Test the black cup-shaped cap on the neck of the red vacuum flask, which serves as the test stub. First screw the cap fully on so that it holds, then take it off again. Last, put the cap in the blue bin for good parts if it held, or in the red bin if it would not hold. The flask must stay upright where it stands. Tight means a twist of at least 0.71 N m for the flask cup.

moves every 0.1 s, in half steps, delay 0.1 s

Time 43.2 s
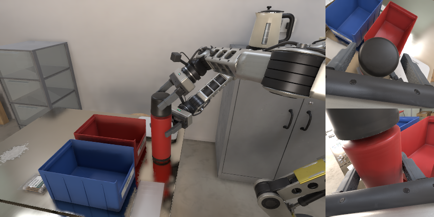C527 R497597397429517431430500572072e591549458 L496570400425566499499500600089e558524329

R501502497502490499500 L504500509501582502500
R501502497502490499500 L505498507501582502500
R502502499500488500500 L505498507503580501500
R502502499500490500500 L505500507503568501500e498500442
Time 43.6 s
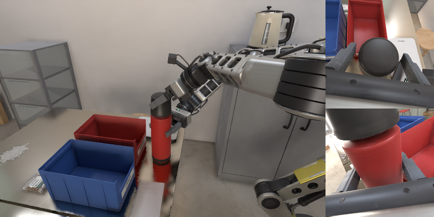C527 R497597396434517427426500567072e589547456 L497569402436564543556500583089e554524308

R500502500502492499500 L504498505503556501500e500500463
R501502502502494499500 L503496503503550501500
R500500500502494499500 L501500502503548501500
R500500500500494500500 L502498504501548502500
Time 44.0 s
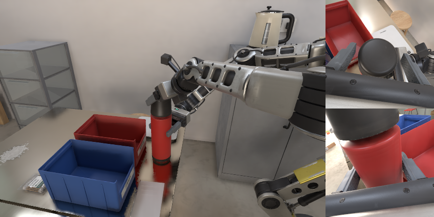C527 R497597396439517423422500562072e588547454 L498569402459562567585499553089e553528302

R500500500500494500500 L503498503501548502500e500564506
R500500500500494500500 L508498503503552501500
R500500500500496500500 L507502501503556501500
R500500500500496500500 L505500502501558502496
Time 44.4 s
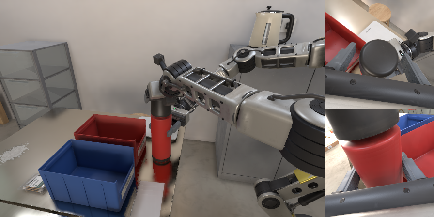C527 R497597396442517420419500559072e587546452 L499568403486561578598499518089e554539307

L505500502501548502500
L507500501501534502460
L502500499500518500460
L500500500500506500490
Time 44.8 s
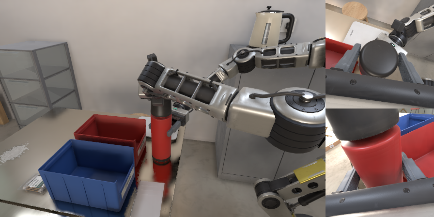C527 R497597396443517420418500558072e587546452 L500568403511560579599500487071e555538322

L500500500500500500490
L499500498500496500490
L497500499498488501500
L497502499498478501500
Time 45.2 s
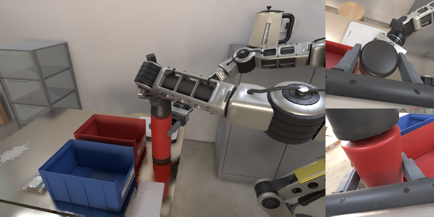C527 R497597396443517419418500558072e587547452 L500568403510560579599500488071e555538319

L496502500498470501500
L495502498498466501500
R500502500500502500500 L495504498498458501500
L495504498498452501500
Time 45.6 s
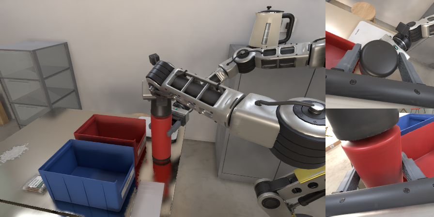C527 R497597396443517420418500558072e587547452 L499568403492560579599500511071e554540306

R500502500500504500500 L495504498498450501500e496460465
R498502501500506500500 L494504496498450501500
R497502499500506500500 L496506495497450499500e500462494
R497502499499506498500 L496506495497450499500
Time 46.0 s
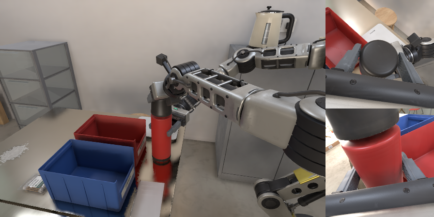C527 R497597396441517421420499560072e587547453 L498568403463560571589500546071e553532301

R497502499499508498500 L496506495497448499500
R497502499499508498500 L496506495497446499500
R496502500499508498500 L496504495497446499500
R496502500499508498500 L495504493497446499500
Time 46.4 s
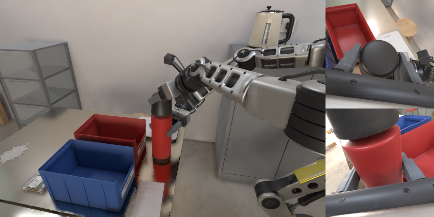C527 R497597397438516423422499563072e589547455 L498568402439560552565499576071e553529306

R496502500499508498500 L498502494497446499500
R495502498501508497500 L499502492497446499500
R495502498501508497500 L500502494497446499500
R496502500500508500500 L500502494497444499500
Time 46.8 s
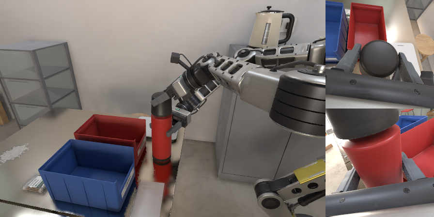C527 R497597397434517427425500567072e590547457 L497568401424560525531499595071e555529319

L500502494497444499500e523494581
R497500499500504500500 L502502495497446499500
L502500495497450499500
L505500496497454499500
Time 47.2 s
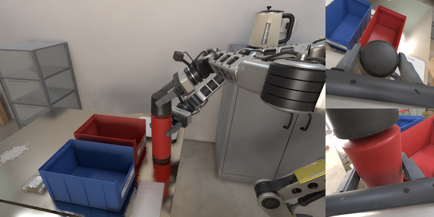C527 R497597397432517429428500569072e591548457 L496568400421560493491499600071e560529336

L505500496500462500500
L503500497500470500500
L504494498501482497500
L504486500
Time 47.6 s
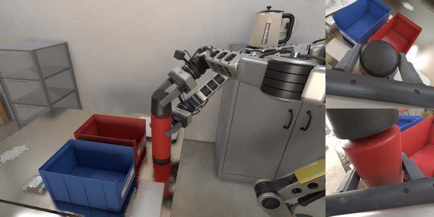C527 R497597397432517429428500569072e591548457 L497568399424560474467500595071e566531347

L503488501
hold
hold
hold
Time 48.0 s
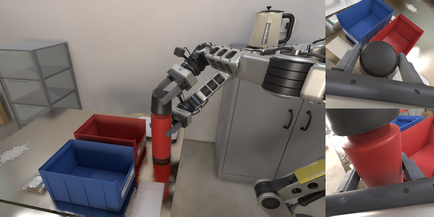C527 R497597397432517429428500569072e591548457 L497566399426561472465500594073e567530348

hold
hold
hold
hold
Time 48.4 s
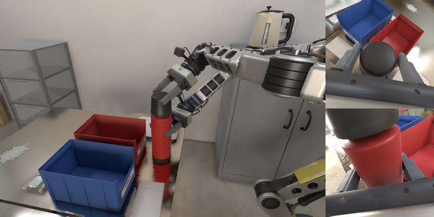C527 R497597397432517429428500569072e591548457 L497566399426561472465500594074e567530348

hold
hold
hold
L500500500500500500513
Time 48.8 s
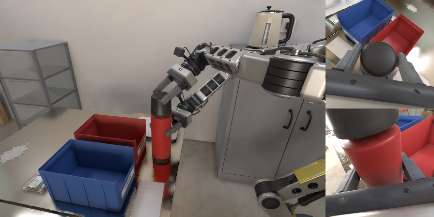C527 R497597397432517429428500569072e591548457 L497566399426561472465500594071e567530348

hold
hold
hold
L500502500
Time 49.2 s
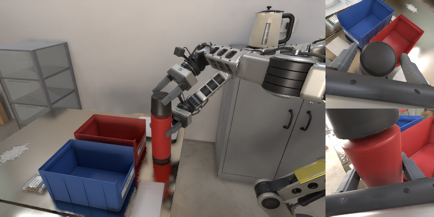C527 R497597397432517429428500569072e591548457 L497566399426561472465500594084e567530348

L500508500
L500514500500500500460
L500510500500500500460
L500504500500500500460
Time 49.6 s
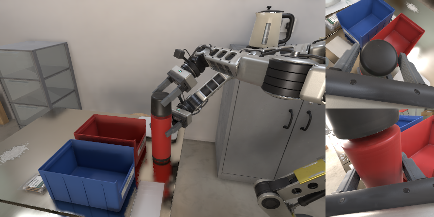C527 R497597397432517429428500569072e591548457 L497567399426561472465500594071e567531348

L500504500500502500490
L500502500500502500490
L500492500500500500490
L500480500
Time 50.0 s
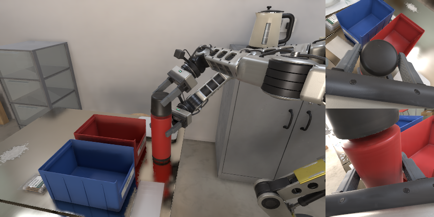C527 R497597397432517429428500569072e591548457 L497567399426561472465500594071e567531348

L500458500
R500504500 L503438501
L503428503
L503452501
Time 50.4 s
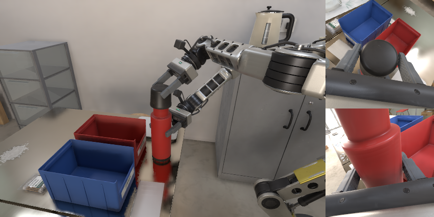C527 R497597397432517429428500569072e590548457 L497557399425561472465500594071e567526348

L499464498
L500474500
L498488501
hold
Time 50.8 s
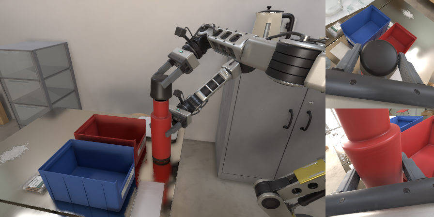C527 R497597397432517429428500569072e590548457 L497551399426561472465500594071e568523349

L500500500
hold
hold
R500500500500500500528 L482500482500502500500
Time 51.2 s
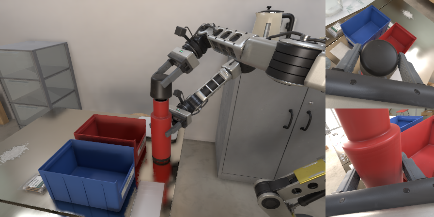C527 R497597397432517429428500569072e591548457 L497551399425561472465500594071e568523349

R500500500500500500533 L463498463500508500500e470490454
R499500498 L448500448500518500500e456488421
R501500502500500500504 L444502443500530500500
R515494515503500497500 L438508439499536498500
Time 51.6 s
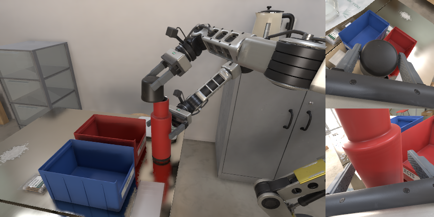C527 R497597397432517429428500569106e591548457 L487551389422560482478500598071e560522333

R528486531507500495500 L437512437500536500500
R539480542510500492500 L438514439500536500500
R542478543512500488504 L437520437500538500500
R543474545514500486500 L440530439502534499500e491522417
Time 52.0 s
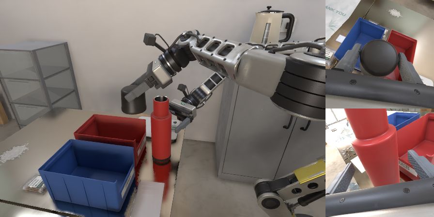C527 R504593405433526431428500570110e597539466 L473554376421561504506501600071e554525311

R542472543512500486500 L440542440502528499500e497522436
R538474538509500490500 L447564446500516500500
R529478529506500493500 L455582454
R515488515 L466596466
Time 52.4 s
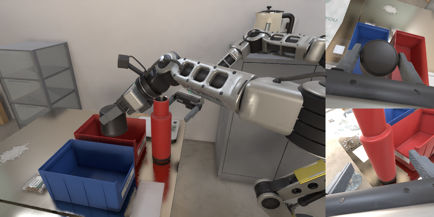C527 R512588413435536433429500570110e603528473 L462568364422561515519500598071e553532302

R504496505502498499500 L479602476500500500500
L488606486
L492606492e506552519
L497606499e509550527
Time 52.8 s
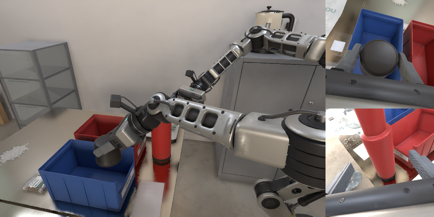C527 R513587413435536433428500569110e604526473 L458588360422561515519500598071e554541303

L500604500e511550532
L502588499e511544530
L502568499
L500550500
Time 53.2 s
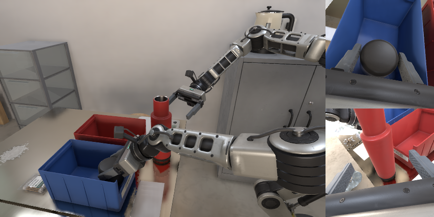C527 R513587413435536433428500569110e604526473 L458610360422561515519500598071e556554311

L501536502
L500528500
L502524499
L500514500
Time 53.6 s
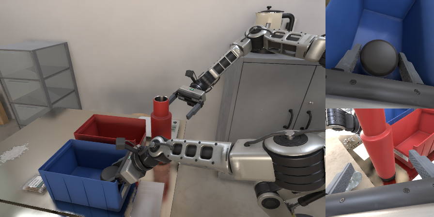C527 R513587413435536433428500569110e604526473 L458617360422561515519500598071e558558316

hold
hold
L500500500
hold
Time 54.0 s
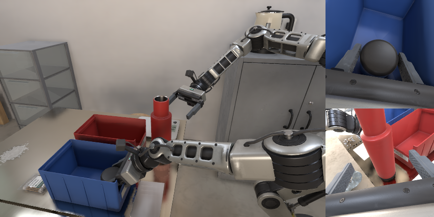C527 R513587413435536433428500569110e604526473 L458617360422561515519500598071e558558316

hold
hold
L500502500500500500511
hold
L500500500
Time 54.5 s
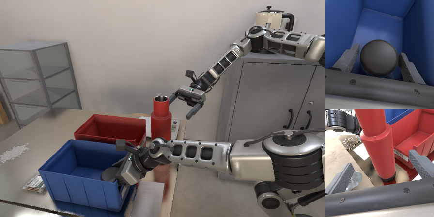C527 R513587413435536433428500569110e604526473 L458617360422561515519500598082e558558316

L508490499
L518476497
L529460492
L537444491
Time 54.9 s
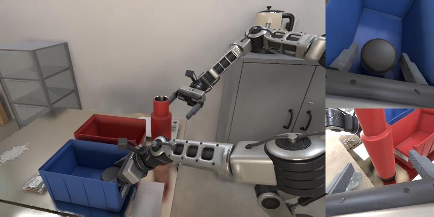C527 R513587413435536433428500569110e604526473 L461614360422561515519500598082e557555307

L546432490
L550426490500500500505e497458430
L550426490e498456442
L546430490500500500503
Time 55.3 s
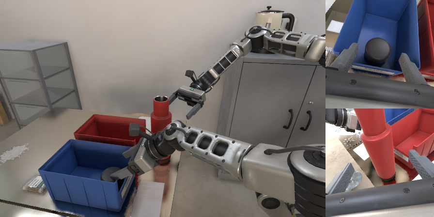C527 R513587413435536433428500569110e604526473 L471599358422560515519500598087e556547292

L538440493
L530452494
L516470498
hold
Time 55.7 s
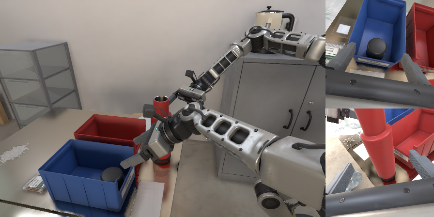C527 R513587413435536433428500569110e604526473 L478588356422560515519500598090e556543286

L500500500
hold
hold
hold
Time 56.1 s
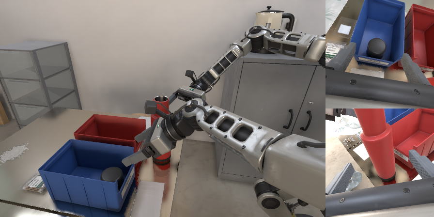C527 R513587413435536433428500569110e604526473 L479586356422560515519500598090e557542285

hold
hold
hold
hold
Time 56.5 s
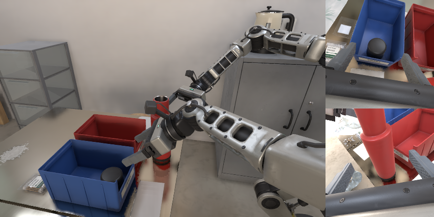C527 R513587413435536433428500569110e604526473 L479586356422560515519500598090e557542285

hold
hold
hold
hold
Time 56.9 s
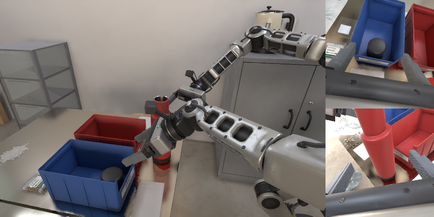C527 R513587413435536433428500569110e604526473 L479586356422560515519500598090e557542285

done
